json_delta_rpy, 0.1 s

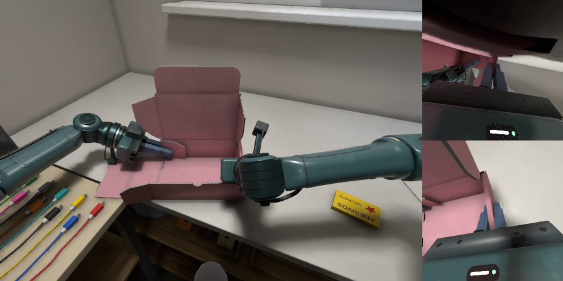R 470 -75 37, 73 1 -68, 0 -100 -1, 9. L 531 121 33, -1 -92 -38, 100 -1 0, 5. Base. Head 0 40. Camera 114 0 422, 77 0 -64, 0 -100 0

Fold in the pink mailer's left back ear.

{"right": {"grip": 0.06}, "left": {"position": {"x": -0.8, "y": -0.3, "z": -0.4}, "rotation": {"roll": -0.1, "pitch": -0.1, "yaw": -0.2}, "grip": 0.14}}
